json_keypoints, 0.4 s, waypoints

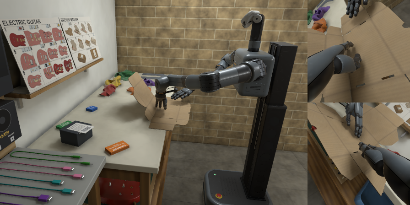R 432 -168 846, 18 9 -98, 88 44 20, 28, tips 58 103 74, 33 143 96, 6 151 103, -22 145 97. L 574 88 866, -3 23 -97, -14 96 24, 51, tips 36 -80 100, 33 -142 97, 6 -153 101, -22 -144 97. Base. Camera 455 1445 1465, 12 -92 -37, -99 -14 2
{"right": {"points": [409.9, -179.1, 963.8, 410.8, -178.7, 841.5, 452.6, -157.8, 851.1], "thumb": [57.5, 103.1, 74.1], "index": [33.4, 143.2, 96.2], "middle": [5.6, 151.3, 103.3], "ring": [-21.9, 144.6, 96.7]}, "left": {"points": [577.3, 60.1, 982.9, 568.8, 122.3, 874.6, 578.9, 54.0, 857.9], "thumb": [36.2, -80.1, 100.2], "index": [33.3, -142.4, 96.5], "middle": [5.6, -152.8, 101.4], "ring": [-21.8, -143.9, 97.3]}, "base": [0.0, 0.0, 0.000]}

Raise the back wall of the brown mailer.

{"right": {"points": [410.4, -179.8, 963.9, 410.7, -179.4, 841.5, 453.1, -158.1, 851.2], "index": [33.3, 143.1, 96.3], "middle": [5.6, 152.7, 101.5], "ring": [-22.0, 144.7, 96.2]}, "left": {"points": [604.1, 60.8, 981.9, 595.4, 123.4, 873.8, 605.7, 54.6, 856.9], "thumb": [36.6, -80.2, 99.7], "index": [33.8, -143.1, 96.4], "middle": [5.6, -152.5, 101.8], "ring": [-21.8, -143.9, 96.3]}}
